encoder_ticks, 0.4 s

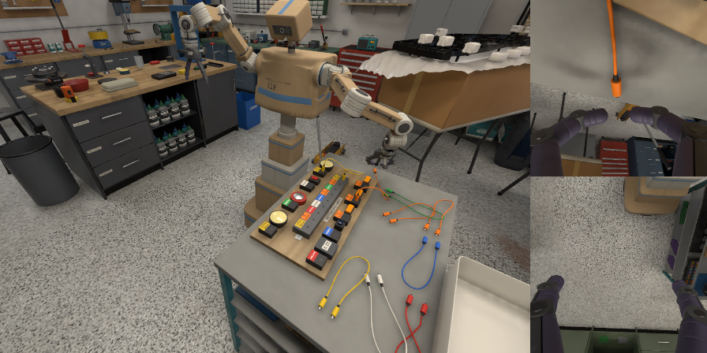R joints 147 11 -145 67 -85 63 32, 430 -291 1222, 2 0 -100, 0 100 0, 126, tips 0 -74 146, 0 74 147. L joints 89 32 111 89 67 27 -98, 79 584 876, -44 -21 -87, 41 -91 1, 23, tips 0 20 130, 0 -19 130. Torso joints 529. Base. Camera 1217 723 1551, -64 -48 -60, -60 80 0
3719,2168,404,2810,1082,2760,2407,126,0,-74,146,0,74,147,3056,2410,3314,3060,2807,2358,936,23,0,20,130,0,-19,130,529,0,0,2048

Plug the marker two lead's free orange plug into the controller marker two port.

3719,2168,404,2810,1082,2760,2407,126,0,-74,146,0,74,147,2992,2431,3394,2997,2772,2331,983,22,0,20,130,0,-19,130,529,0,0,2048
